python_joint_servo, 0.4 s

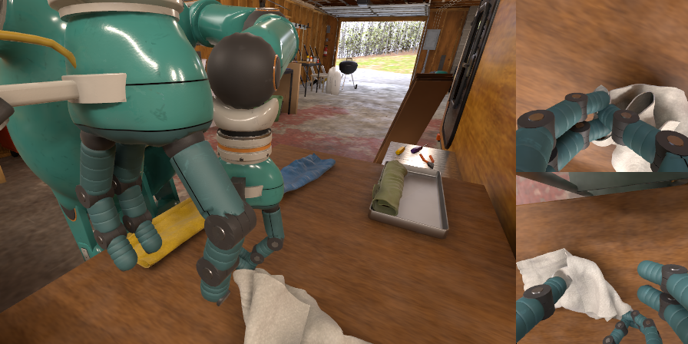R joints 83 73 -65 98 92 -88 -135, 497 -296 1002, 9 0 -100, -100 1 -9, 60, tips 0 -39 146, 12 37 147, -12 38 147. L joints 97 1 -80 52 -93 81 91, 466 -154 880, 3 0 -100, 93 36 3, 0, tips 0 5 145, 12 -2 146, -12 2 144. Torso joints 481. Base. Camera 624 -394 1138, -47 78 -41, 85 53 3
right.servo_j([1.448, 1.270, -1.126, 1.711, 1.604, -1.542, -2.364])
right.gripper.move(0.060)
right.move_thumb(0.000, -0.039, 0.146)
right.move_index(0.012, 0.037, 0.147)
right.move_middle(-0.012, 0.038, 0.147)
left.servo_j([1.699, 0.022, -1.392, 0.900, -1.623, 1.410, 1.588])
left.gripper.move(0.000)
left.move_thumb(0.000, 0.005, 0.145)
left.move_index(0.012, -0.002, 0.146)
left.move_middle(-0.012, 0.002, 0.144)
torso.move(0.481)
base.move(0.000, 0.000, 0.000)

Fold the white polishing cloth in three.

right.move_index(0.012, 0.038, 0.147)
left.servo_j([1.780, 0.123, -1.363, 1.052, -1.611, 1.464, 1.573])
left.move_thumb(0.000, -0.021, 0.127)
left.move_index(0.012, 0.019, 0.133)
left.move_middle(-0.012, 0.017, 0.134)
